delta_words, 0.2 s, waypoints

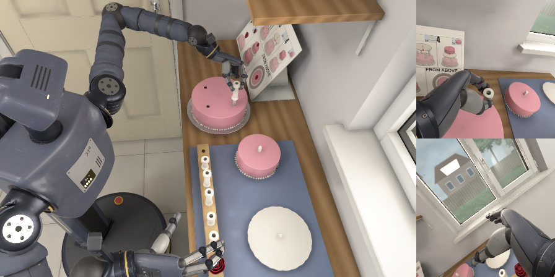R -14 643 212, 63 21 75, 78 -21 -59, 96, tips 15 -12 123, 21 106 124, 4 106 125, -13 107 122, -28 104 102. L 114 795 785, 20 72 -67, -95 -2 -31, 12, tips 15 -32 124, 24 -59 126, 7 -59 125, -10 -42 56, -22 -42 51. Base. Camera 980, 1 82 57, 100 -2 0

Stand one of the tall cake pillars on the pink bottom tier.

R right 0 L left 1 down 21 tipaway 0 close 12t501485495i498508497m499507497r500500500l500500500 B500500500
